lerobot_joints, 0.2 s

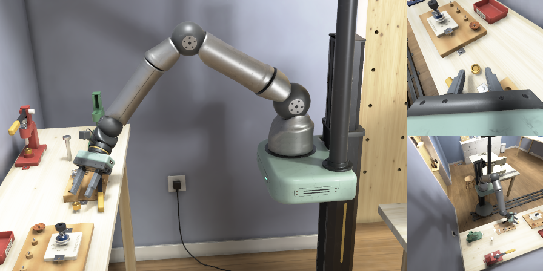R joints -3 50 -3 92 84 43 -127, 695 148 52, 40 65 -65, 86 -52 0, 42. Torso joints 508. Base. Camera 434 1587 794, -7 -92 -38, -100 9 -4
{"j1.pos": -2.7, "j2.pos": 49.6, "j3.pos": -3.4, "j4.pos": 92.2, "j5.pos": 84.3, "j6.pos": 42.9, "j7.pos": -126.9, "grip.pos": 38, "t1.pos": 508.0, "forward.pos": 0.0, "left.pos": 0.0, "turn_left.pos": 0.0}

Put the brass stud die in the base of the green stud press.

{"j1.pos": -2.8, "j2.pos": 51.5, "j3.pos": -2.7, "j4.pos": 90.5, "j5.pos": 85.0, "j6.pos": 42.6, "j7.pos": -127.7, "grip.pos": 38, "t1.pos": 508.0, "forward.pos": 0.0, "left.pos": 0.2, "turn_left.pos": 0.0}
